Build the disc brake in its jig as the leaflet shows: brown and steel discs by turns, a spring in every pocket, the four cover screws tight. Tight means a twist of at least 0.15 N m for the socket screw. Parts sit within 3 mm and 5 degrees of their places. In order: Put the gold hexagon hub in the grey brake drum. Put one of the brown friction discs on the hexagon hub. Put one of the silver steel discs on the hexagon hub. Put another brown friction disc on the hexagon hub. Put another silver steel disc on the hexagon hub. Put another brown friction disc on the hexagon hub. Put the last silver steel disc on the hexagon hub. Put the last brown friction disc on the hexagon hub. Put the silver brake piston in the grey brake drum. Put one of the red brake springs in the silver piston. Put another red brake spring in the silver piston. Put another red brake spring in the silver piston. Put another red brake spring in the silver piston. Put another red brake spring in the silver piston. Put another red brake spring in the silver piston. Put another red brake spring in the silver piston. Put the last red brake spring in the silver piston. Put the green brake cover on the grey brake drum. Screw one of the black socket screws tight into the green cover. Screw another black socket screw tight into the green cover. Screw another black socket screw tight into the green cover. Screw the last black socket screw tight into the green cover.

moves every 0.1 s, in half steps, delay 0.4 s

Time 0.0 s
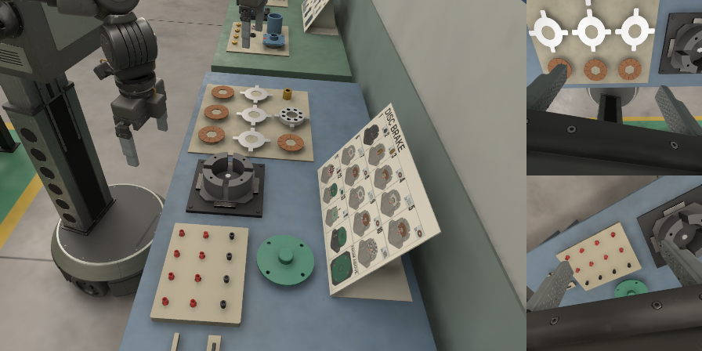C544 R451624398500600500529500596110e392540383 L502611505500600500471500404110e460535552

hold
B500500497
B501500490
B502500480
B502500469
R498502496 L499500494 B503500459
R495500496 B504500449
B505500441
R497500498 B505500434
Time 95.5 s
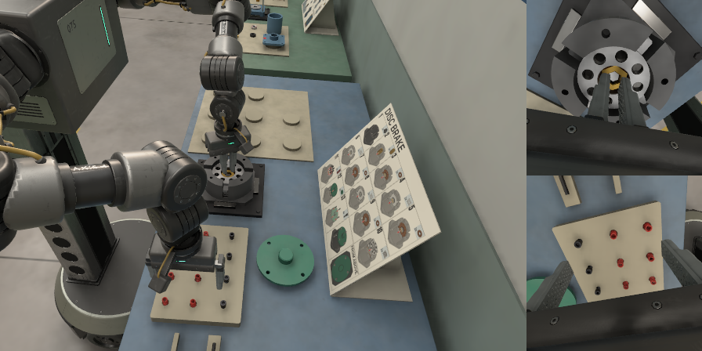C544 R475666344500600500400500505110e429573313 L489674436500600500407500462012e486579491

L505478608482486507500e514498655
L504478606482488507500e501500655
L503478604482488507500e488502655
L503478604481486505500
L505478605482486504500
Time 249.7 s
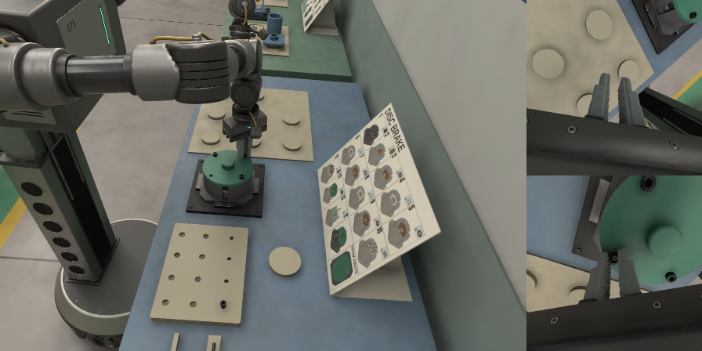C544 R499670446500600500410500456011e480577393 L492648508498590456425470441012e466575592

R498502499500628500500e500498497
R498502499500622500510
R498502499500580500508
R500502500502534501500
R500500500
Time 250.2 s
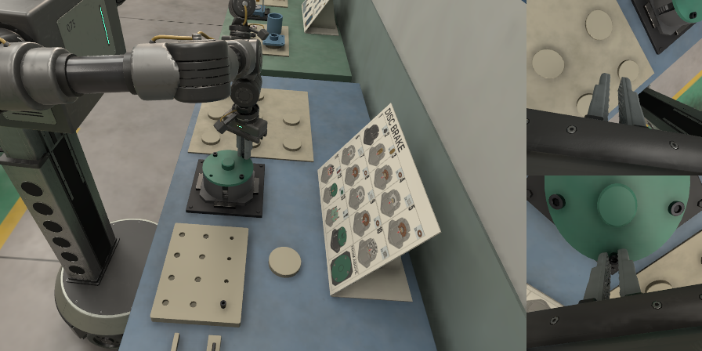C544 R500671446500600500421500562011e480577393 L492648508498590456425470441012e466575592

hold
hold
hold
R500500500500450500500
R498500499500402500500e497474513
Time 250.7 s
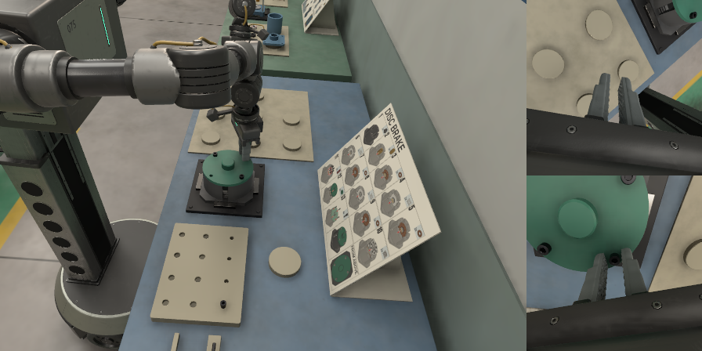C544 R500671445500600500468500595019e480579392 L492648507498590456425469441012e466576592

R498500499500376500500
R500498500500372500500
R499500502500372500500e496472512
R500498500501372498500
R500500500501372498500e493466515
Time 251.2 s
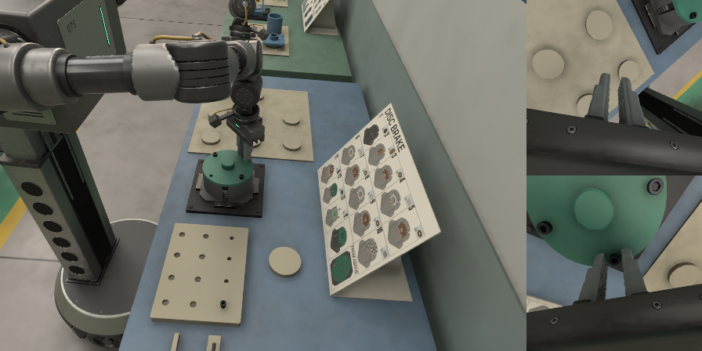C544 R499671445500600500432500573019e480577393 L492648507498590456425469441012e466575592

R500498500500372500500
R498500499498374499500
R500500500500372500500e493470519
R500500500500374500500e494478511
R501498498500374500500
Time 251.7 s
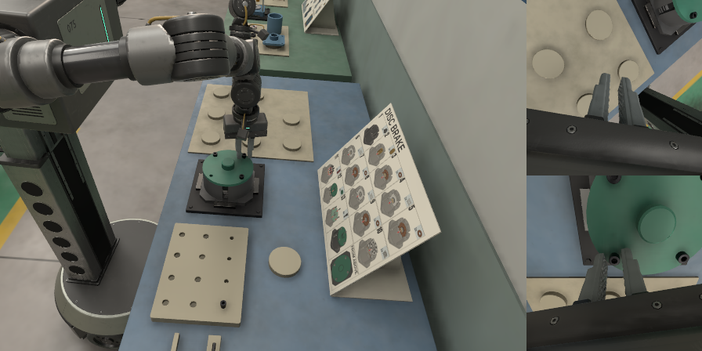C544 R499671446500600500404500472019e479569396 L492648508498590456425469441012e466575592

R498500499500372500500e500500500
R500500500500374500500e501502498
R500500500500374500500e501504496
R500500500500374500500e500500500
R500500500500374500500
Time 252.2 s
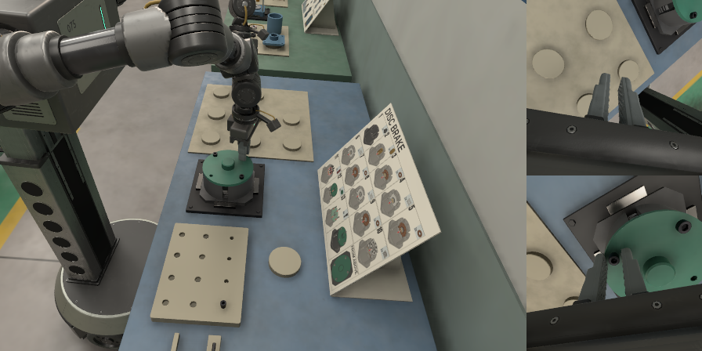C544 R499671446500600500482500402019e477563401 L492648508498590456425469441012e466575592

R500498500500372500500e500498497
R500500500500370500500e501504496
R500500500500374500500e501502493
R500500500500372500500e501502498
R498500499500374500500
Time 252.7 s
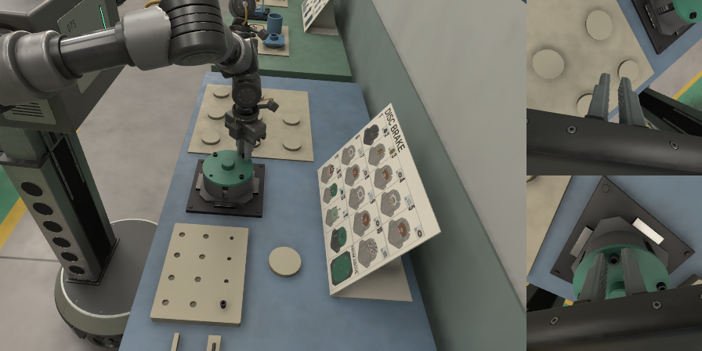C544 R500671446500600500579500439019e477563401 L492648508498590456425470441012e466575592

R498500499500372500500e500500500
R499500502500382500481
R500500500500420500500
hold
hold
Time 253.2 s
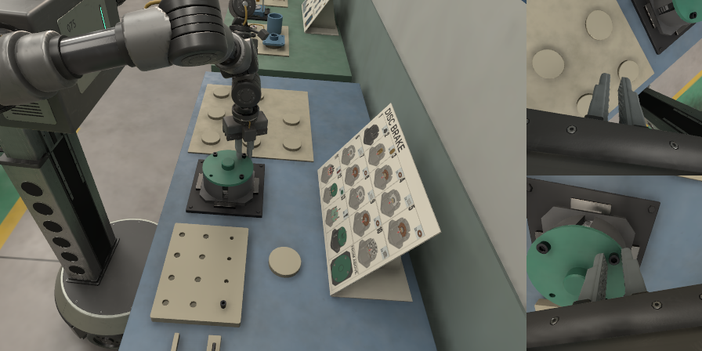C544 R500671445500600500590500543019e477563401 L492648508498590456425470441012e466575592

hold
hold
hold
hold
hold
hold
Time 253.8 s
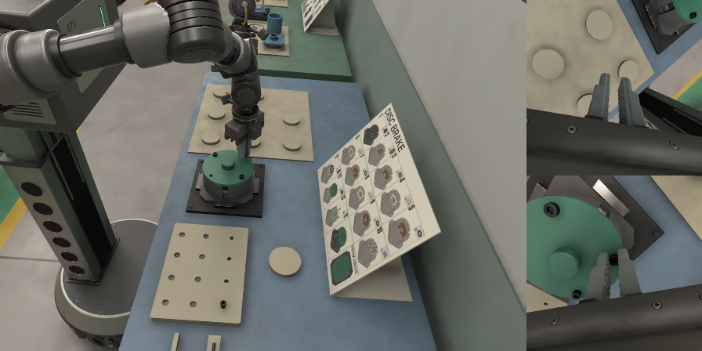C544 R499671446500600500561500579011e477562401 L492648508498590456425469441012e466575592

R501498498500548500500
R501498498500596500500
R501498498500626500500
R501498498500626500500
R500498497500628500500
R500498497500626500500
R500498497500628500500
R500498497500626500500
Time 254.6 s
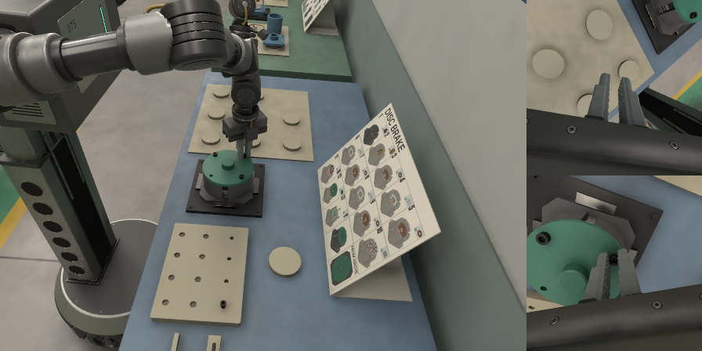C544 R499671446500600500593500537011e478566399 L492648508498590456425469441012e466575592

R500498497500628500500
R500498497500628500500
R500498497500626500500e502514491
R500498497500626500500e500500500
R500498497500626500500e499490502
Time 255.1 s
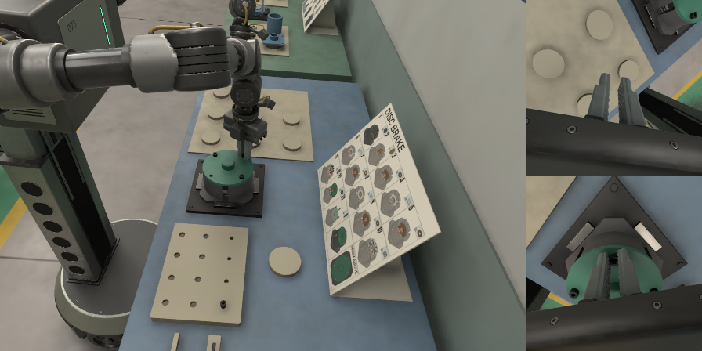C544 R500671446500600500576500434011e480574394 L492648508498590456425469441012e466575592

R500498497500626500500e500498497
R500498497500626500500e499496504
R500498497500626500500e500500500
R498500499500626500500e499494504
R500500500500626500500
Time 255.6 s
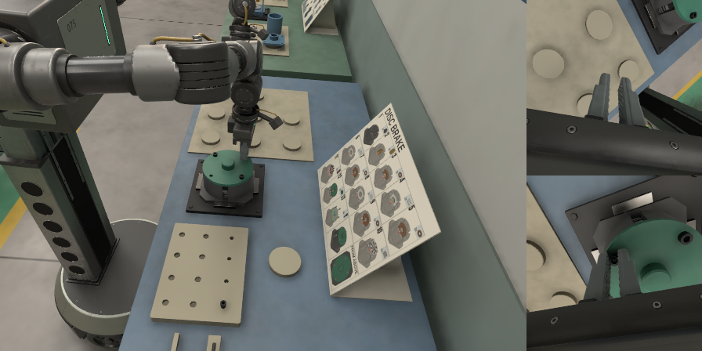C544 R500671446500600500476500403011e480577393 L492648508498590456425469441012e466575592

R500500500500626500500e500498500
R501500498500626500500e500498500
R501500498500626500500e499490504
R501500498500626500500
R501500498500628500500e501510496
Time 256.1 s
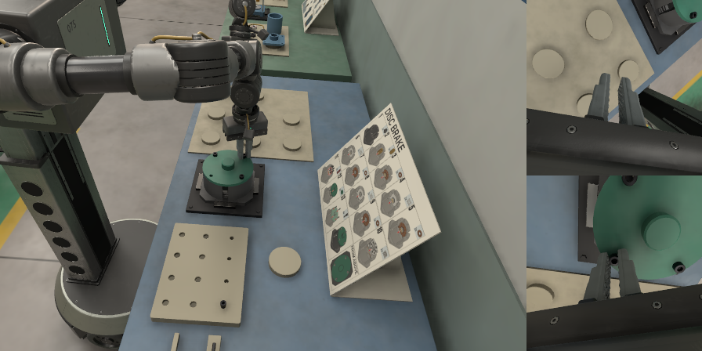C544 R500671445500600500403500477011e480578393 L492648508498590456425469441012e466576592

R501498498500618500510e500500500
R501498498500578500508
hold
hold
hold
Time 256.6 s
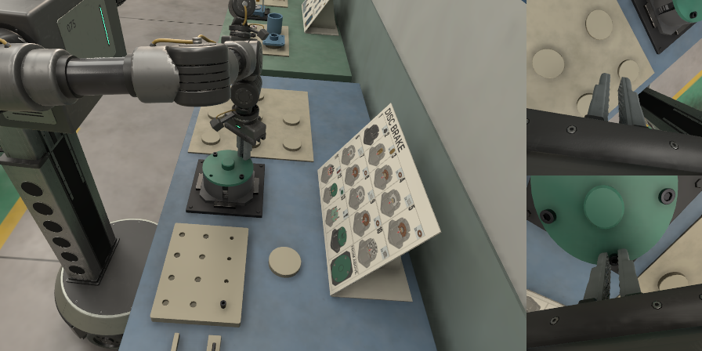C544 R499671446500600500435500576011e480579392 L492648508498590456425469441012e466576592

hold
R499500502500500500500
hold
hold
hold
hold
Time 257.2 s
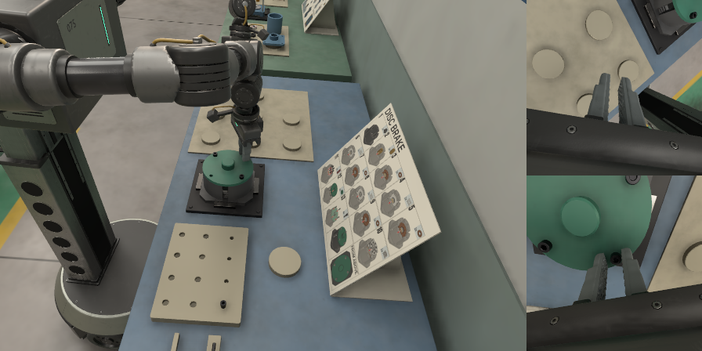C544 R500671445500600500465500594019e480578393 L492648508498590456425469441012e466575592

hold
R499500502
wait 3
R498500499500452500500e498484506
R498500499500402500500
R500500500500376500500
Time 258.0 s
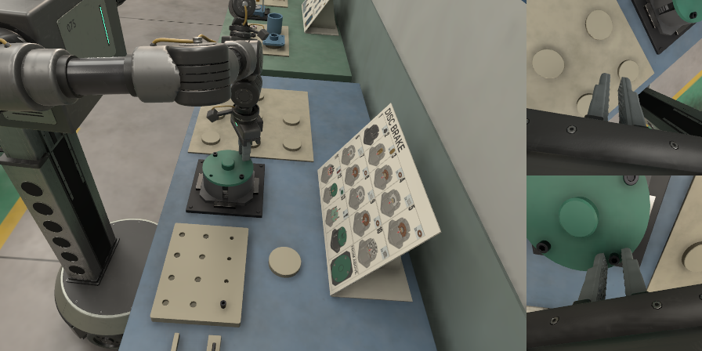C544 R500671446500600500465500594019e480578393 L492648508498590456425469441012e466575592

R500498500500372500500e496470512
R500498500500372500500
R498500499500372500500e494466518
R500500500500374500500
R500500500500374500500
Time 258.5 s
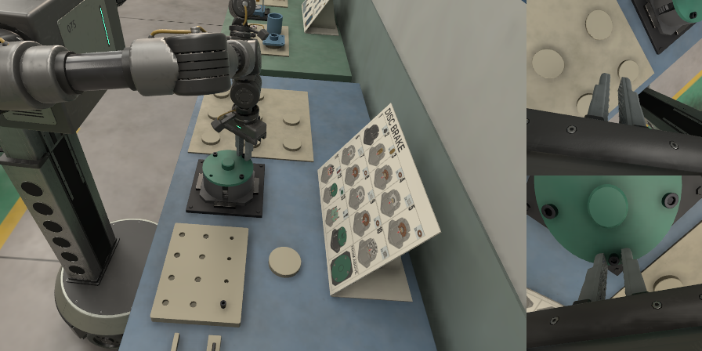C544 R499671446500600500416500555019e480575394 L492648508498590456425469441012e466576592

R500498500500374500500e493468519
R498500499500372500500
R500498500501372498500e495484509
R500500500500374500500e500500497
R501500498500374500500e501502496
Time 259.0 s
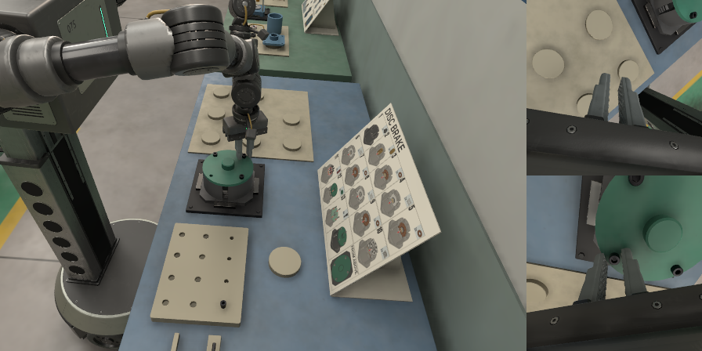C544 R499671446500600500413500450019e478567398 L492648508498590456425469441012e466576592

R498500499500374500500e501502498
R500500500500372500500e500500497
R500500500500374500500e500500500
R500500500500374500500e500500500
R500500500500374500500e499496502
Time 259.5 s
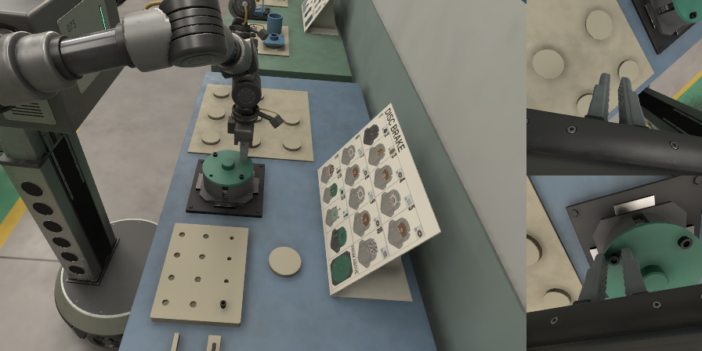C544 R500671446500600500505500400019e478564401 L492648508498590456425470441012e466575592

R498500499500372500500e500500497
R500498500500372500500e500498500
R500500500500374500500e500498497
R500500500500372500500e501504498
R498500499500374500500
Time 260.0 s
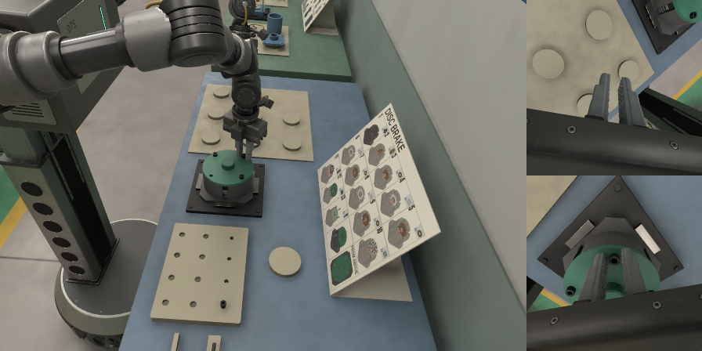C544 R500671446500600500591500459019e477564401 L492648508498590456425469441012e466575592

R500500500500382500481
R500500500500422500500
hold
R500498500500494500500
hold
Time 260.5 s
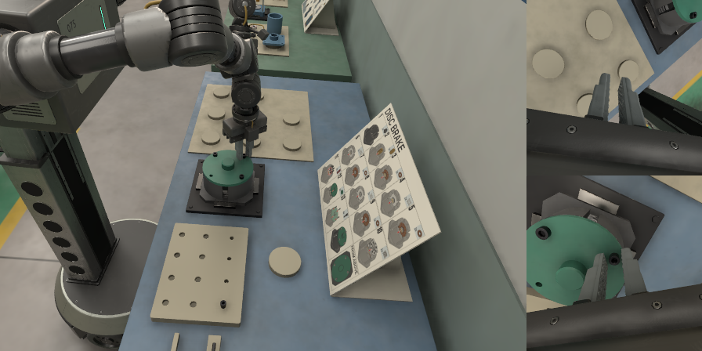C544 R499671446500600500578500562019e477563401 L492648508498590456425469441012e466575592

hold
hold
hold
hold
hold
R500496500
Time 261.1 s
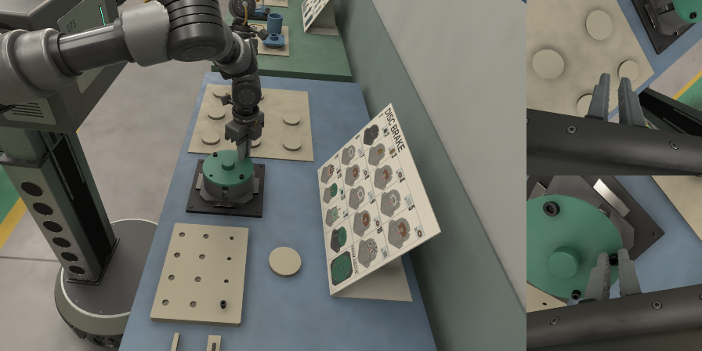C544 R499671446500600500561500579012e477561402 L492648508498590456425469441012e466575592

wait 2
R500496500500550500500
R500496500500598500500
R500496500500624500500
R500496500500626500500
R500496500500628500500
R500496500500628500500
R500496500500626500500
R500496500500626500500
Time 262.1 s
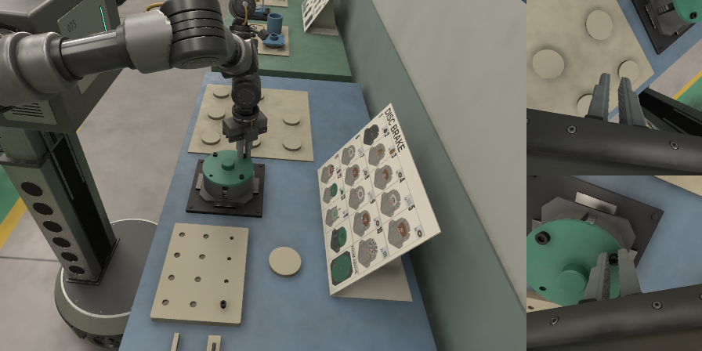C544 R499671446500600500593500538012e478565400 L492648508498590456425469441012e466575592

R500496500500628500500
R500496500500626500500e503520487
R500496500500626500500
R500496500500626500500e501506496
R500496500500628500500
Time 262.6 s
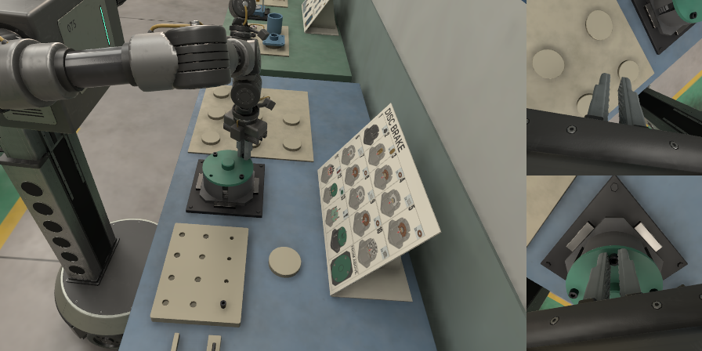C544 R500671446500600500576500435012e480573395 L492648508498590456425469441012e466575592

R500496500500626500500e499492502
R500496500500626500500
R500496500498626499500e499492504
R500496500500626500500e500498500
R500496500500626500500e499490504
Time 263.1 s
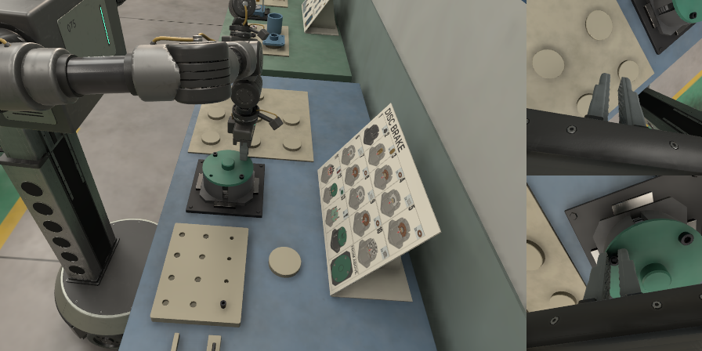C544 R500671446500600500476500403012e480578393 L492648508498590456425470441012e466575592

R500496500500626500500
R500496500500626500500e499494504
R500496500500626500500
R500496500500626500500e499490504
R500496500500628500500e500500500
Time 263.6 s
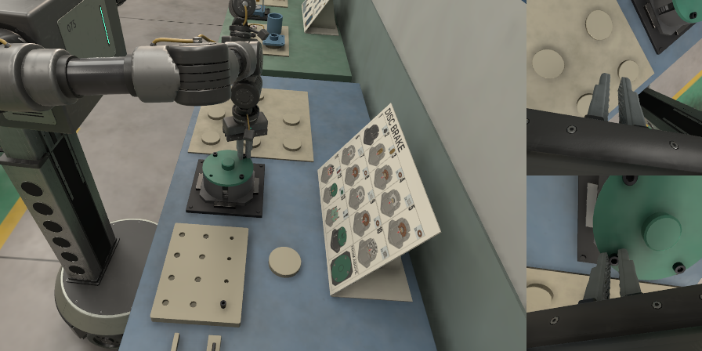C544 R499671446500600500403500477012e480578393 L492648508498590456425469441012e466575592

R500496500500620500510
R500496500500578500507
R500496500500532500500
hold
R497502500500500500500
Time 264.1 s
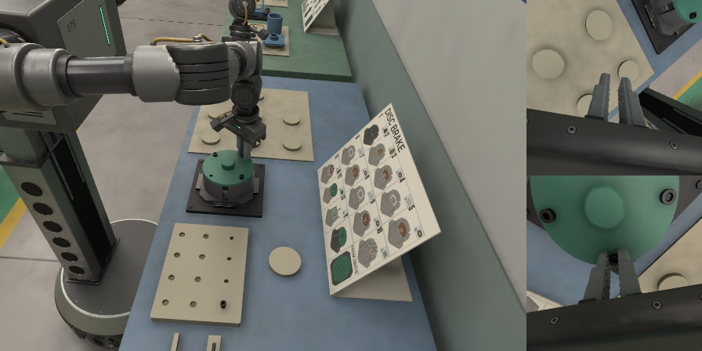C544 R499671446500600500435500576012e480578393 L492648508498590456425470441012e466575592

hold
hold
hold
hold
hold
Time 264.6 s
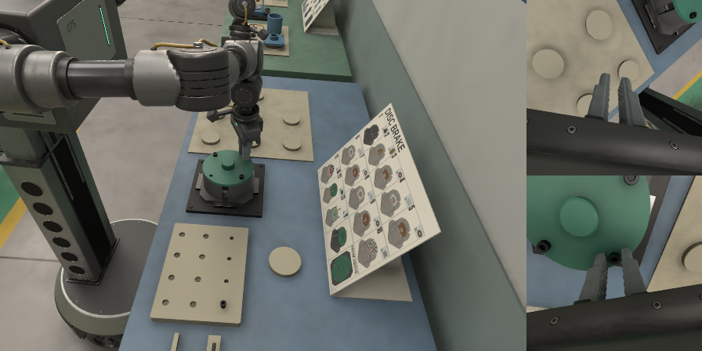C544 R500671446500600500465500594019e480580392 L492648508498590456425470441012e466575592

hold
R500498500500452500500e498482509
R500498500500402500500
R500498500500376500500
R498500499500374500500e497472508
R498500499500374500500
R500500500500374500500
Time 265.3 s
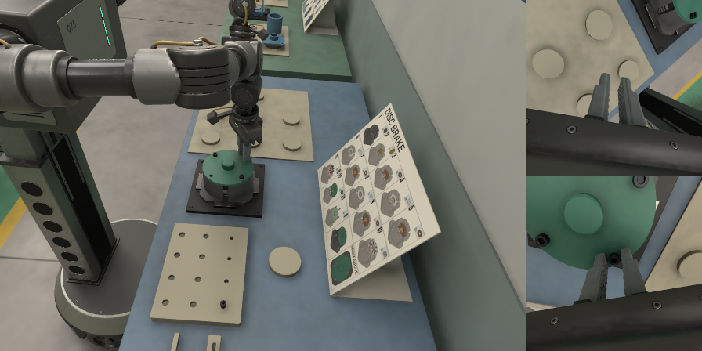C544 R500671446500600500446500584019e480579393 L492648508498590456425469441012e466576592

R500500500500372500500e494466518
R500498500500374500500
R500498500500374500500
R500500500500374500500
R500500500501374498500
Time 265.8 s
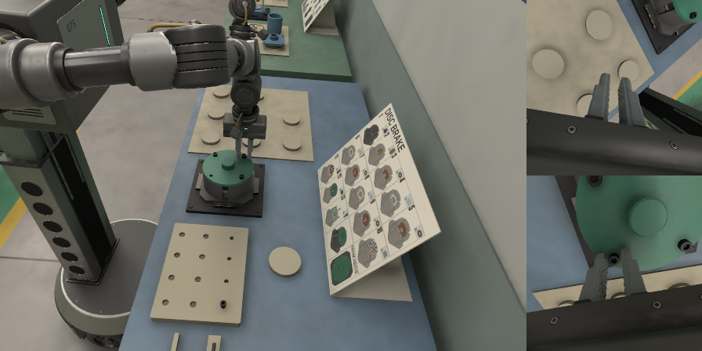C544 R499671446500600500400500491019e479572395 L492648508498590456425470441012e466575592

R500500500501374498500e495482509
R500498500500372500500e498490506
R500498500500374500500e499496504
R500500500500374500500e501504498
R498500499500374500500
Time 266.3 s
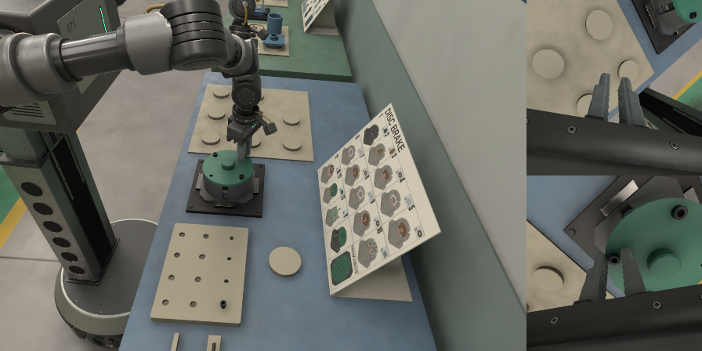C544 R500671446500600500462500408019e478565400 L492648508498590456425469441012e466576592

R498500499500374500500e500500500
R500500500500372500500e500500500
R500500500500374500500e500500497
R500500500500374500500e500500497
R500500500500374500500e500500497
